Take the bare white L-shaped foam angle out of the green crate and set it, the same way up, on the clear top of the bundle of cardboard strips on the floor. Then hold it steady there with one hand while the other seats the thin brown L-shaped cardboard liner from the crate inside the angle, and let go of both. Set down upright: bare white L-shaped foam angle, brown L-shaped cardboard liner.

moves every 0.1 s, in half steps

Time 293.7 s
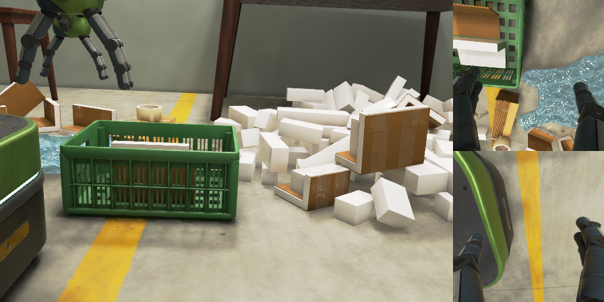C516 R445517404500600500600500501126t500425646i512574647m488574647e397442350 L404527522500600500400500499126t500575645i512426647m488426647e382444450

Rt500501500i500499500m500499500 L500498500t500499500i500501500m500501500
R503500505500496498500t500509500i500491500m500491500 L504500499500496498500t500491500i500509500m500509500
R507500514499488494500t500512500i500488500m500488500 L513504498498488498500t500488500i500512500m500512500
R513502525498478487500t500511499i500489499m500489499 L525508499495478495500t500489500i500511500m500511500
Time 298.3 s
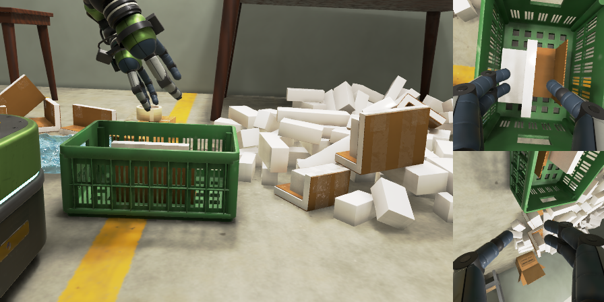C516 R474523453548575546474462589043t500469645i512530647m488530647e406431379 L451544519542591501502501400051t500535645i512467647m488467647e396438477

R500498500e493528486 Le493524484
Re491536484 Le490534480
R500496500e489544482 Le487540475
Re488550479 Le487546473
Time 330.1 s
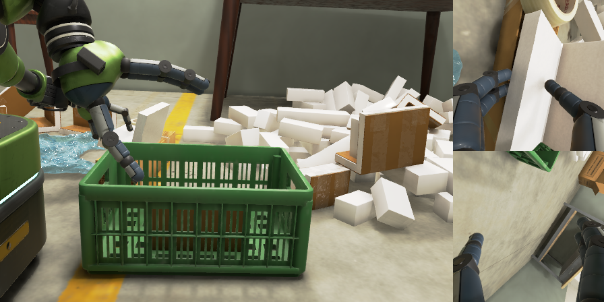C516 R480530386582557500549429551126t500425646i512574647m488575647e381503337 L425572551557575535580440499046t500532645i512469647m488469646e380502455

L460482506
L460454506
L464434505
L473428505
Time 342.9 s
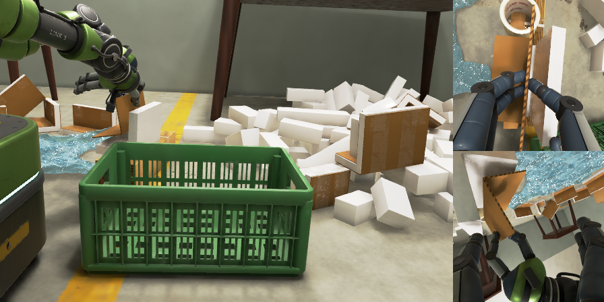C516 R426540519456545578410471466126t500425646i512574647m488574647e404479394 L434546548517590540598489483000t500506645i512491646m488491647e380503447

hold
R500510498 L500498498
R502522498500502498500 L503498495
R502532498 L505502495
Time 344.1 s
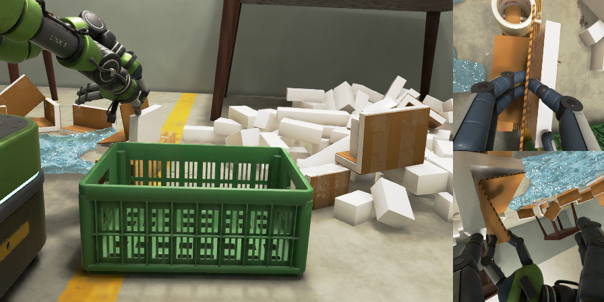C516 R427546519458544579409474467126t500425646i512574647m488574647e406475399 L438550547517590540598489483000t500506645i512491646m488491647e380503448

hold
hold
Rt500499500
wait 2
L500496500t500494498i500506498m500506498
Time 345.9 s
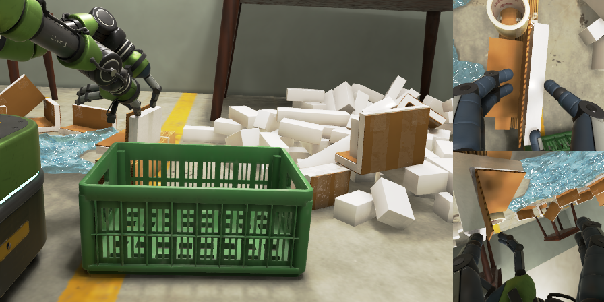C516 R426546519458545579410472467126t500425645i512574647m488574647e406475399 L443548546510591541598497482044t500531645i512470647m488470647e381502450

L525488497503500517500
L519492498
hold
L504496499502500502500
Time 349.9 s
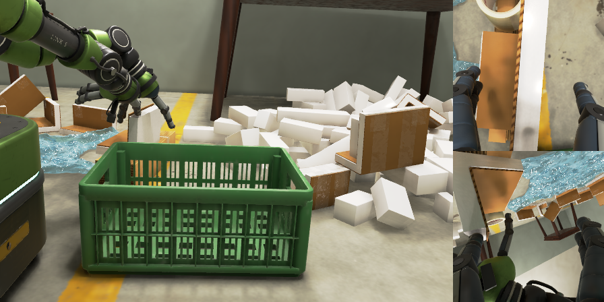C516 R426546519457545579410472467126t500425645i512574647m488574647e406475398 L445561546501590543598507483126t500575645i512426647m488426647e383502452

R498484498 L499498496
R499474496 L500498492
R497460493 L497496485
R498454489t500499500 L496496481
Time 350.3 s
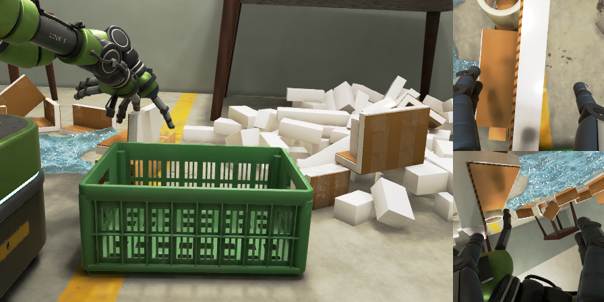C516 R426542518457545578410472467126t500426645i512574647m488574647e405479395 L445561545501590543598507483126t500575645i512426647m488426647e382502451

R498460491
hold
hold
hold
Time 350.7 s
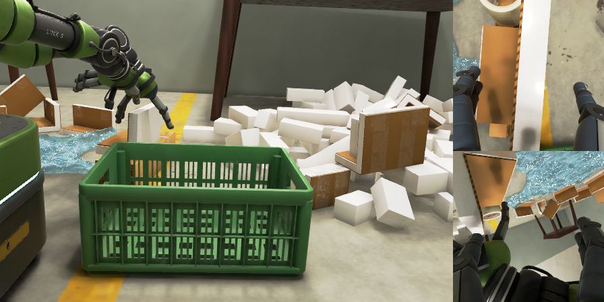C516 R426538517457545579410472467126t500425645i512574647m488574647e403482391 L445561543501590543598507483126t500575645i512426647m488426647e381502449

hold
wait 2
R514500480500506502500t500509500i500491500m500491500
R531502457497516504500t500512500i500488500m500488500
R551504427493526507500t500511500i500489500m500489500
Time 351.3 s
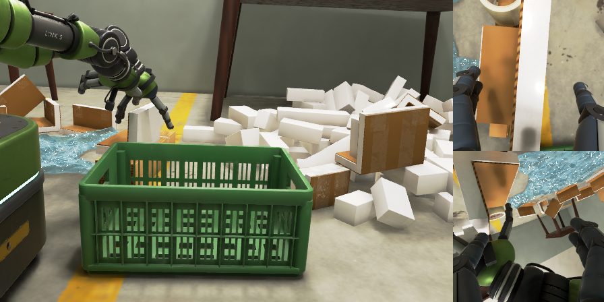C516 R428538515459545579409471470116t500432646i512566647m488566647e403484389 L445561543501590543598507483126t500575645i512426647m488426647e381502449

R568504406490536508500t500511500i500489500m500489500 L499498496
R579506391490542510500t500511500i500489500m500489500 L498496481498500500500
R584508384490546510500t500511500i500489500m500489500 L493494464494498499500
R585508382488548510500t500511500i500489500m500489500 L490492449493498496500
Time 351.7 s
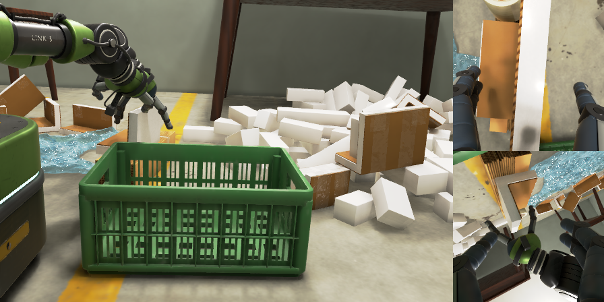C516 R442540497477549584407464495086t500448646i512551647m488551647e400493375 L444560540501591541598507483126t500575645i512426647m488426647e380503448

R585508382488550510500t500511500i500489500m500489500 L487490442491498496500
R584506384488550510500t500511500i500489500m500489500 L488490438491498496500
R584506386488550510500t500511500i500489500m500489500 L486490436488498498500
R584506388488548510500t500512500i500488500m500488500 L486490436488498498500
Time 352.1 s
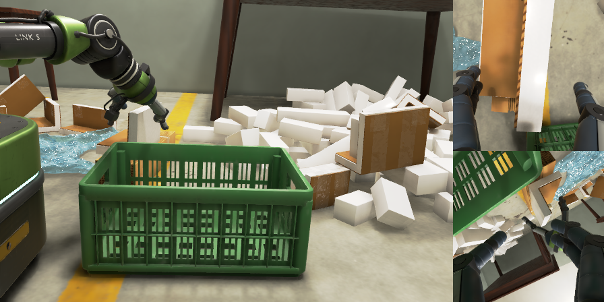C516 R454541481494553585410460519063t500460646i512539647m488539647e397497363 L442559531502593537599504484126t500575645i512426647m488426647e376502442

R584508388488548510500t500503499i500497499m500497499 L486490436489498496500
R583508390488548510500t500512497i500490498m500490498 L484496436491498496500
R583508390486548509500t500503500i500498500m500498500 L482502437491498496500
R583508390486548509500t500511498i500491499m500491499 L479516445
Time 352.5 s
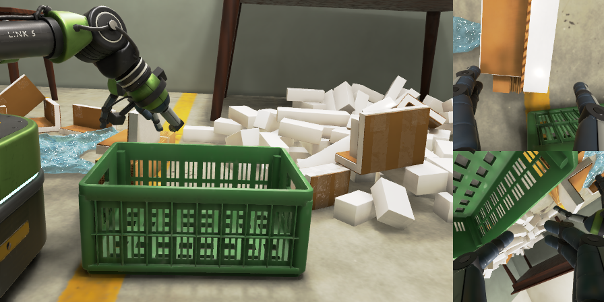C516 R468543463513559580421458544043t500470644i512530646m488530646e395499357 L440559521504595532599501484126t500575645i512426647m488426647e372501435

R584508388486550509500t500499501i500501501m500501501 L475530454494498499500
R584508388487550512500i500501501m500500501 L473542464
R586506389488550510500 L471550474
R586506387488548510500i500501500m500501500 L471556482
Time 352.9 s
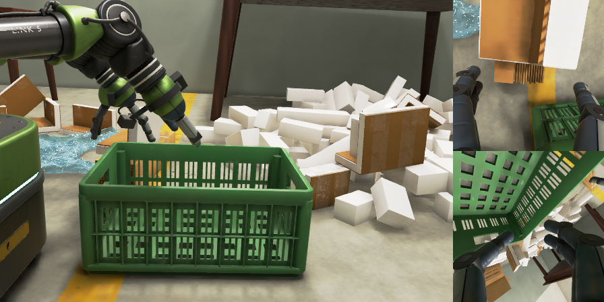C516 R484545442532566568441457569043t500470645i512530647m488530647e396500354 L435566514504596529599501485126t500575645i512426647m488426647e368500430

R588508385488548510500 L474558489502500498500
R588512385486548509500 L480560496504500499500
R584520388488546510500 L485562501509500498500
R567542409490536508500 L491558506511500498500
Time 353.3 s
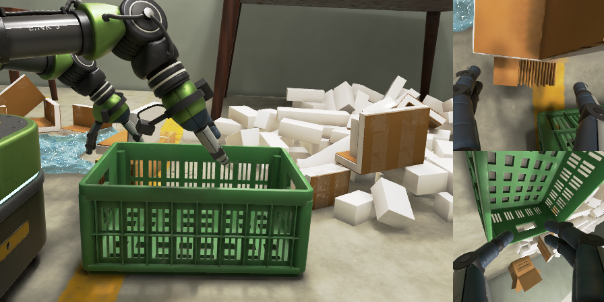C516 R498547424543572554463460584043t500470645i512530647m488530647e400499354 L432576514505595532599500485126t500575645i512426647m488426647e368500428

R548562436493526507500 L494552509511500498500
R528568465 L498544512511500498500
R512562482 L500540512511500498500
R504552493 L500538512511500498500
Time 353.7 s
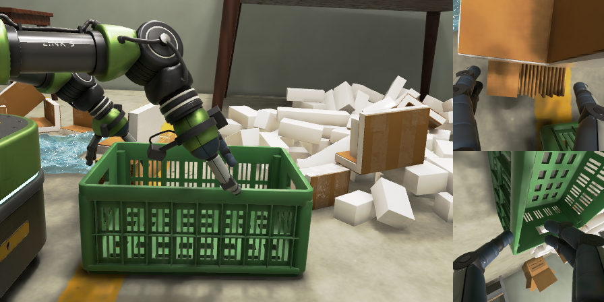C516 R503558418546575548471461588043t500470645i512530647m488530647e404498354 L432583516506593537599500485126t500575645i512426647m488426647e369500429

R500548498 L500534510509500498500
R500546500 L500524508506500499500
R498544500
R498530500
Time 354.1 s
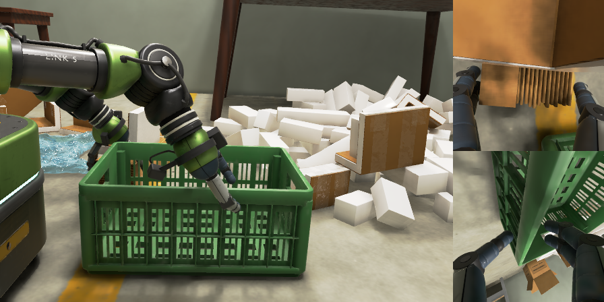C516 R503564418546575548472461588043t500470645i512530647m488530647e405498355 L432587517506591540599500485126t500575645i512426647m488426647e369500431

R498516500
hold
hold
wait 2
Rt500505500i500495500m500495500 Lt500495500i500505500m500505500
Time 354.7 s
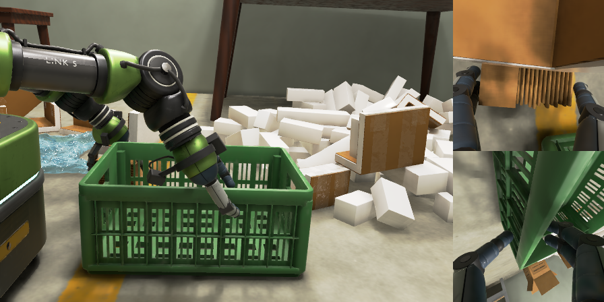C516 R503567418546575548472461588043t500470645i512530647m488530647e405497356 L432587517506591540599500485126t500575645i512426647m488426647e370500431

hold
Rt500505500i500495500m500495500 Lt500495500i500504500m500504500
Rt500505500i500495500m500495500 Lt500495500i500504500m500504500
Rt500505500i500495500m500495500 Lt500495500i500504500m500504500
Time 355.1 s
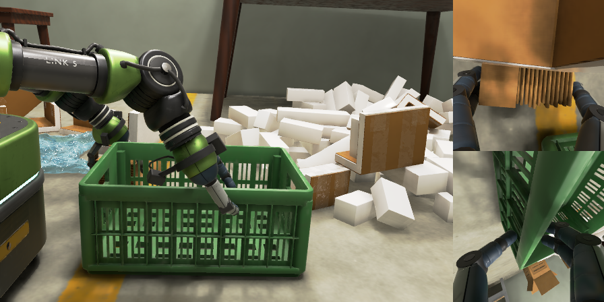C516 R503567418546575548472461588033t500475645i512525647m488525647e405497356 L432587517506591540599500485121t500569646i512431647m488432647e370500431

Rt500505500i500495500m500495500 Lt500495500i500504500m500504500
Rt500505500i500495500m500495500 Lt500495500i500503500m500504500
Rt500504500i500495500m500495500 Lt500495500i500503500m500499500
Rt500504500i500495500m500495500 Lt500500499i500499500m500499500
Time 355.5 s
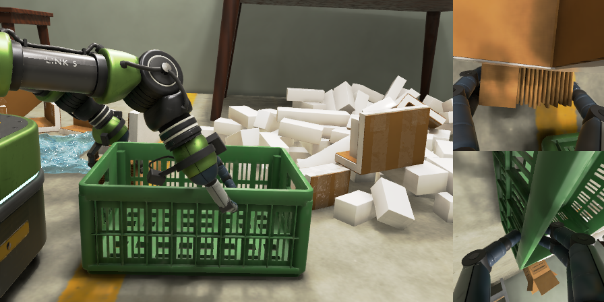C516 R503567418546575548472461588020t500481645i512518647m488518647e405497356 L432587517506591540599500485109t500562646i512436647m488436647e370500431

Rt500499500i500495500m500495500 Lt500490502i500507502m500509502
Rt500499500i500495500m500495500 Lt500478502i500517502m500518502
Ri500495500m500495500 Lt500469501i500524502m500524502
Ri500495500m500495500
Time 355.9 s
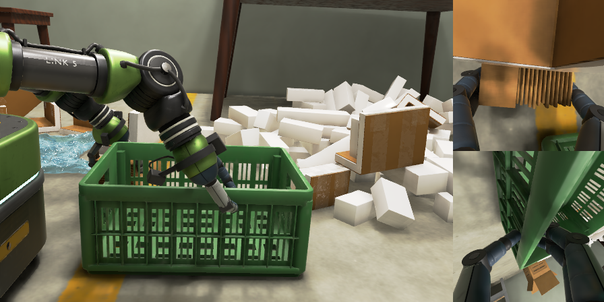C516 R503567418546575548472461588015t500481646i512513647m488513647e405497355 L432587517506591540599500485105t500559646i512438647m488438647e370500431

Ri500495500m500495500 Lt500470499i500525501m500524501
Ri500495500m500495500
Ri500494500m500494500
Rt500506498i500496498m500496498
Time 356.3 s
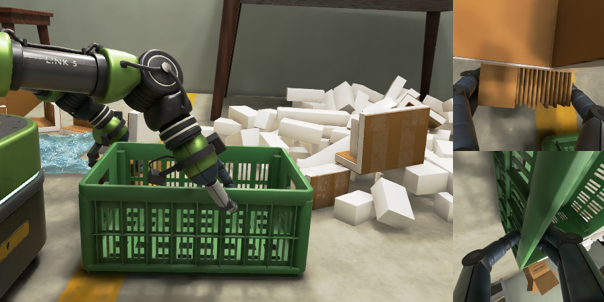C516 R503566418546575548472461588010t500481646i512508647m488508647e405497356 L432587517506591540599500485103t500557645i512438647m488438647e370500431

Rt500516493i500490494m500490494
Rt500524488i500483490m500484490
Rt500524488i500481490m500482490
R498496508 L498496508
R494496521t500522490 L498498522
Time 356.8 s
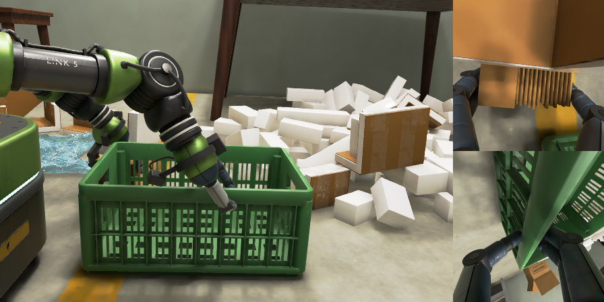C516 R503567418546575548472462588005t500484644i512507646m488506646e405497356 L432587517506591540599500485103t500557645i512438647m488438647e370500431

R490496541 L495496544
R483496562500500498500 L495496566
R480496578 L494496582
R479496585 L492496592
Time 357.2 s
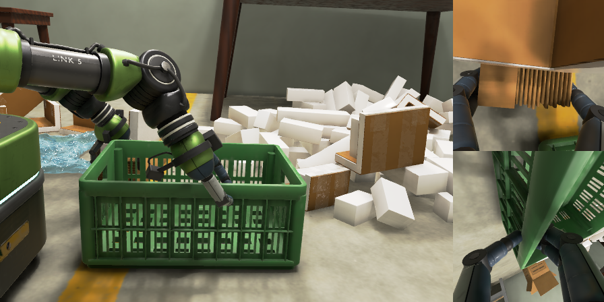C516 R501567424547575547472462588005t500484644i512506646m488506646e407496360 L431587524506591540599500485103t500557645i512438647m488438647e374502436

R478496591502500500500 L491496596
R475496593502502500500 L488496598
R473496594 L488496600
R473496594 L488496600
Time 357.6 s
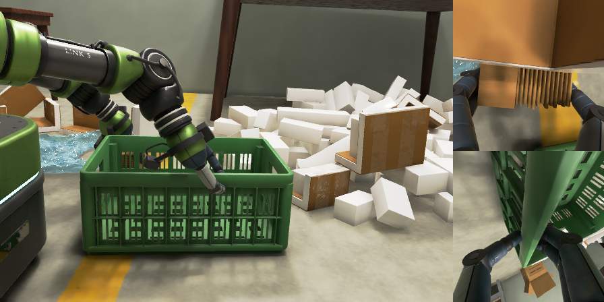C516 R497567439547575546473462589005t500484644i512506646m488506646e410492368 L430587541506591540599500485103t500557645i512438647m488438647e380503447

R469496594 L490496598
R463498591 L490496598
R456498589502500500500 L490496598
R448498585 L488496598
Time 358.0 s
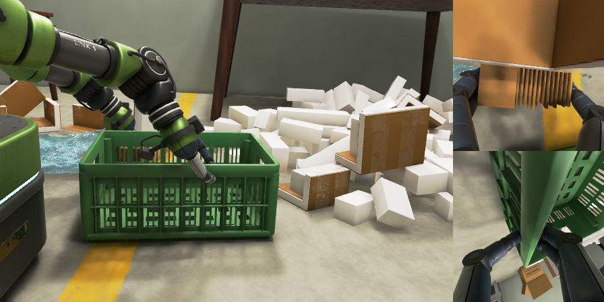C516 R492567453548575546473462589005t500484644i512505645m488506646e413487379 L428587556506591540599500485103t500557645i512438647m488438647e384501461

R441498580 L488496598
R436498575502500500500 L488496598
R433498570 L491496596
R431498568 L489496594
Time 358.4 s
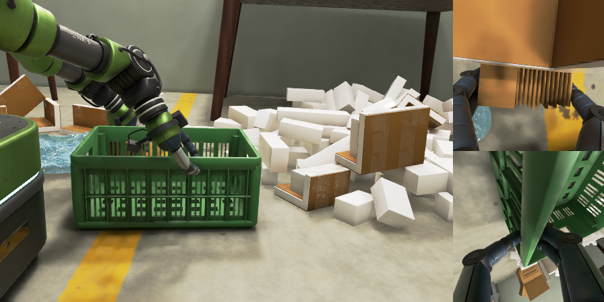C516 R485567463548575546473462589005t500484644i512505645m488506646e412482388 L427587570506591540599500485103t500557645i512438647m488438647e387497477

R437498559 L492496582
R447498549502500500500 L493496566
R462498535 L495496546
hold
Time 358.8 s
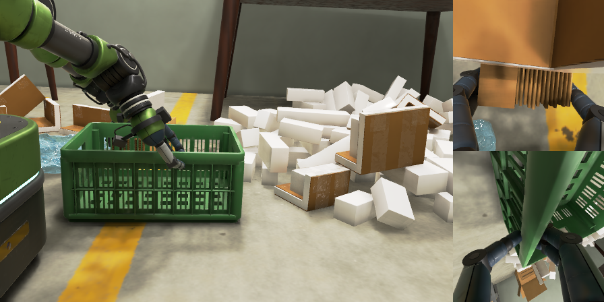C516 R475567472548575546474462589005t500484644i512505646m488506646e410477394 L425587584506591540599500485103t500557645i512438647m488438647e389491492

hold
R493498505 L499496504
hold
hold
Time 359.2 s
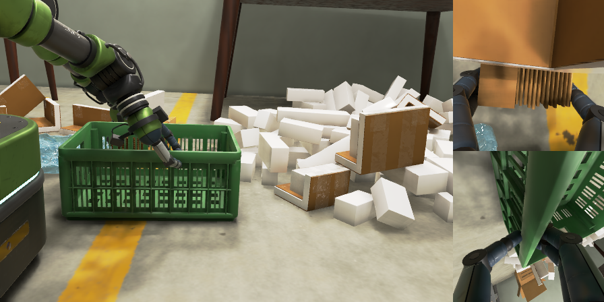C516 R474567474548575546474462589005t500484644i512506646m488506646e410476396 L425587585506591540599500485103t500557645i512438647m488438647e390490494

hold
Rt500512496i500491496m500490496 Lt500486501i500513502m500513502
Rt500501500i500499500m500499500 Lt500499500i500500501m500500501
R498498500t500499500i500501500m500501500 Lt500501500i500498500m500498500
Rt500498500i500503500m500503500 Lt500502500i500498500m500498500
Rt500497499i500504499m500504499 Lt500503500i500497500m500497500
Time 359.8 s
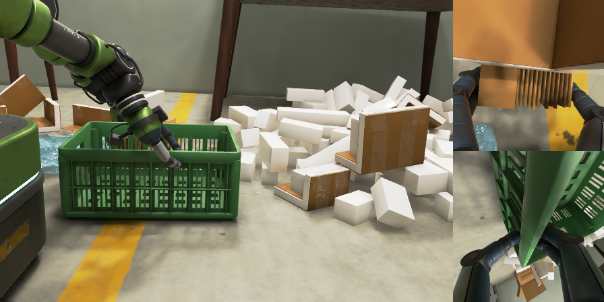C516 R474567474548574546474462589010t500481644i512508646m488509646e409477395 L425587585506591540599500485110t500561645i512435647m488434646e390490494

Rt500492500i500512500m500512500 Lt500510500i500493500m500493500
Rt500486501i500517501m500516501 Lt500513501i500492500m500491500
Rt500490501 Lt500511500i500495500m500495500
R500498500t500497501m500508500 Lt500505500i500499500m500499500
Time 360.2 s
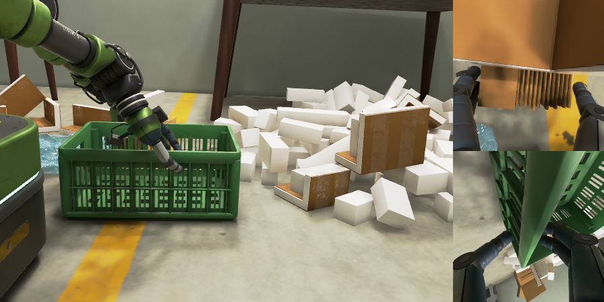C516 R474567474548574547474461588037t500469645i512524647m488523647e409477395 L425587585506591540599500485126t500575645i512426647m488426646e389490494

Rt500503501 Lt500501500m500502500
R500488500t500504500 L499488494t500499500m500501500
R500468500i500501500 L498470487
R499442494 L497442475
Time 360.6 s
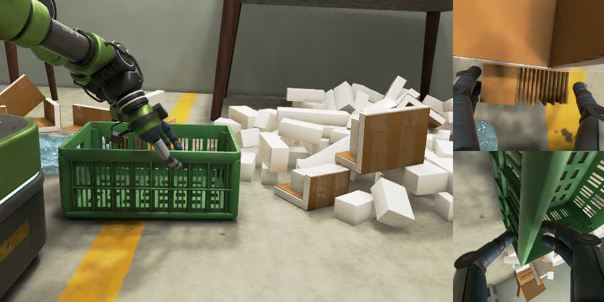C516 R474564474548574547474461588036t500472645i512526647m488526646e409478394 L425585584506591540599500485126t500574645i512427647m488427646e389491492

R501412486 L493414462
R500396469 L494392450
R500392451 L495382442
R500404441 L497380434
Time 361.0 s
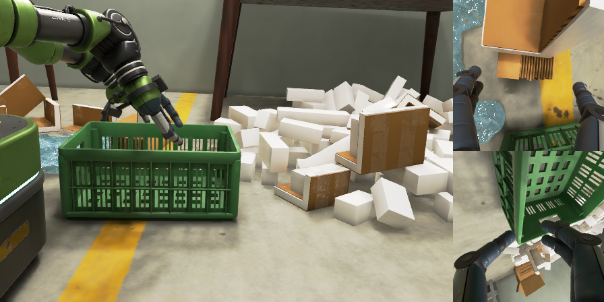C516 R474549469548575547474461588036t500473645i512526647m488526646e405487384 L424568577506591540599500485126t500574645i512427647m488427646e386498476

R499424445 L500380431
R500448459 L502380429
R501470476 L504382429
L505394436
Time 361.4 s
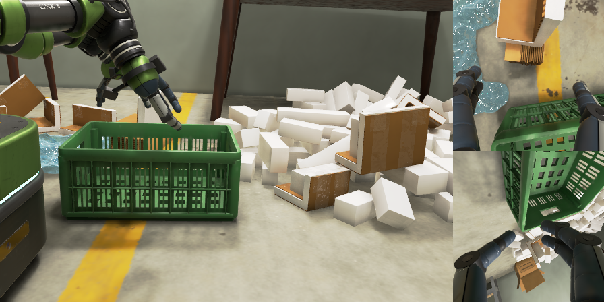C516 R474541463548575547474461588036t500473645i512526647m488526646e402491376 L425550566506591541599500485126t500574645i512427647m488427646e384501463

L503414445
L502440462
L500466478
R498498500
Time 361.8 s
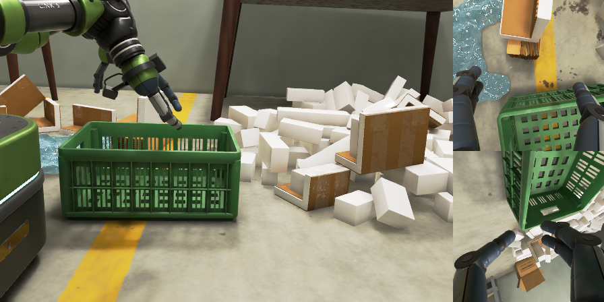C516 R474541463548574547474461588036t500473645i512526647m488526646e402492376 L425540560506591540599500485126t500574645i512427647m488427646e383502457

hold
hold
hold
hold
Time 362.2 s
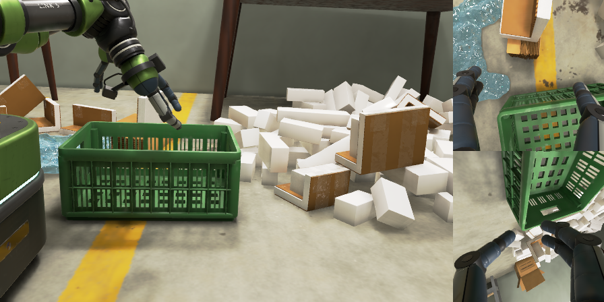C516 R474541463548574547474461588036t500473645i512526647m488526646e402492376 L425540560506591540599500485126t500574645i512427647m488427646e383502457

hold
hold
hold
hold
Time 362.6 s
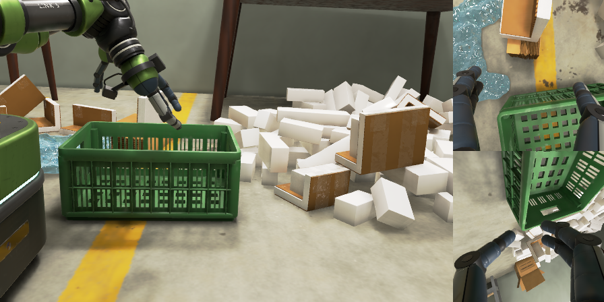C516 R474541463548574547474461588036t500473645i512526647m488526646e402492376 L425540560506591540599500485126t500574645i512427647m488427646e383502457

done
